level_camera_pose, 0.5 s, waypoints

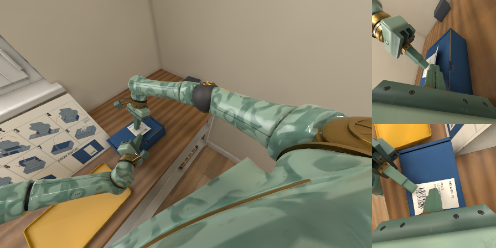R -245 503 360, -27 90 -33, -77 0 64, 0. L -222 511 304, 3 27 96, 28 92 -26, 0. Base. Camera 1407, 0 80 60, 100 0 0
R439626340473590467423500564000 L444628326503527596528592474000 B500500500

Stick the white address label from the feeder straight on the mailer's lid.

R439629340472590467423500564000 L444628326502527596528592473000
